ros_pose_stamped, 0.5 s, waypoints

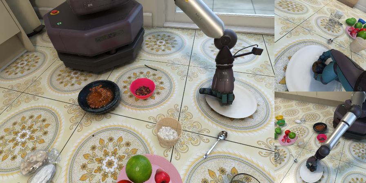R 698 332 28, 7 30 -95, 68 -71 -17, 40, tips 16 18 124, 23 72 125, 6 72 125, -10 40 60, -21 40 55. Camera 958 -174 592, -63 25 -73, 45 89 -9
pose: {position: {x: 0.6985, y: 0.3317, z: 0.0284}, orientation: {x: -0.920, y: -0.359, z: -0.089, w: 0.128}}
gripper: {position: 0.0395}
thumb: {thumb_x: 0.0159, thumb_y: 0.0176, thumb_z: 0.1244}
index: {index_x: 0.0235, index_y: 0.0724, index_z: 0.1251}
middle: {middle_x: 0.0059, middle_y: 0.0719, middle_z: 0.1248}
ring: {ring_x: -0.0096, ring_y: 0.0403, ring_z: 0.0602}
little: {little_x: -0.0206, little_y: 0.0396, little_z: 0.0550}

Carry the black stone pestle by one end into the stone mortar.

pose: {position: {x: 0.6975, y: 0.3315, z: 0.0655}, orientation: {x: -0.920, y: -0.359, z: -0.088, w: 0.129}}
gripper: {position: 0.0249}
thumb: {thumb_x: 0.0175, thumb_y: 0.0508, thumb_z: 0.1144}
index: {index_x: 0.0215, index_y: 0.0555, index_z: 0.1212}
middle: {middle_x: 0.0060, middle_y: 0.0553, middle_z: 0.1200}
ring: {ring_x: -0.0105, ring_y: 0.0419, ring_z: 0.0560}
little: {little_x: -0.0211, little_y: 0.0411, little_z: 0.0519}
